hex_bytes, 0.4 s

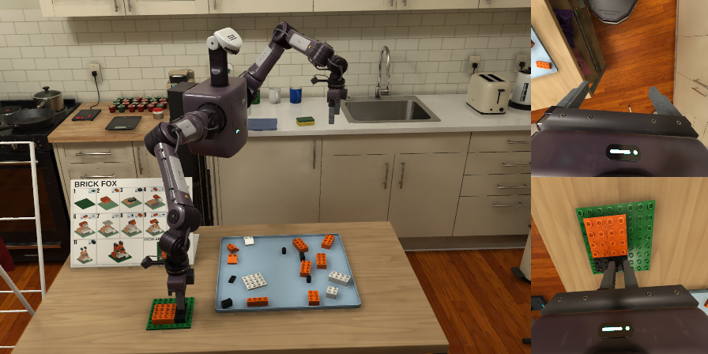R -265 952 1091, 0 100 0, -5 0 100, 14. L 269 639 1835, 0 100 0, 31 0 95, 110. Base. Camera 993, -1 44 90, 100 2 0

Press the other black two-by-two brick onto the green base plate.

8017FC74C800800800E0A7FA7EE801800800800000800800800
